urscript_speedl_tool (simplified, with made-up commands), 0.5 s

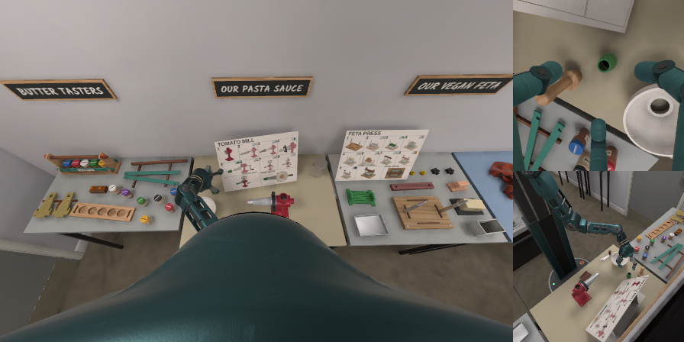R -227 812 406, 5 94 33, -13 34 -93, 80, tips 0 -48 152, 42 24 152, -42 24 152. Base. Camera 954, 0 86 51, 100 0 0

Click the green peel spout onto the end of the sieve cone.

speedl(in_tool([-0.001, 0.028, 0.078, 0.00, 0.00, 0.00]), a=5)
rq_move(116)
set_thumb([0.000, 0.000, 0.000])
set_index([0.000, 0.000, 0.000])
set_middle([0.000, 0.000, 0.000])
set_base([0.000, 0.000, 0.000])
